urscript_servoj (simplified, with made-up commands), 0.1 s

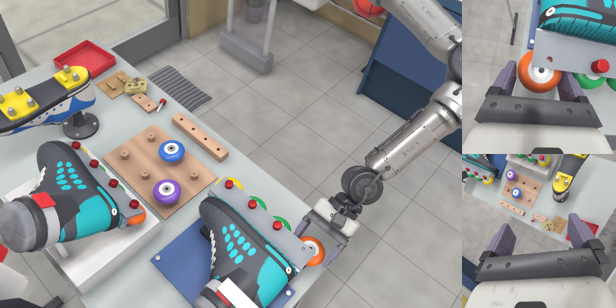R joints 68 50 -38 127 -104 88 33, 485 -192 391, 54 43 -72, 56 -82 -7, 94. L joints 78 74 -112 87 34 -13 -117, 569 551 64, 76 0 -64, -1 -100 0, 74. Torso joints 382. Camera 988 645 865, -47 -39 -79, -69 72 6
right: servoj([1.1875, 0.8670, -0.6672, 2.2094, -1.8119, 1.5374, 0.5820])
right: rq_move(0)
left: servoj([1.3655, 1.2920, -1.9561, 1.5135, 0.5868, -0.2209, -2.0469])
left: rq_move(54)
set_torso([0.382])

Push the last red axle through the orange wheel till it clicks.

left: servoj([1.3414, 1.3103, -1.9339, 1.5349, 0.5548, -0.2255, -2.0269])
left: rq_move(27)
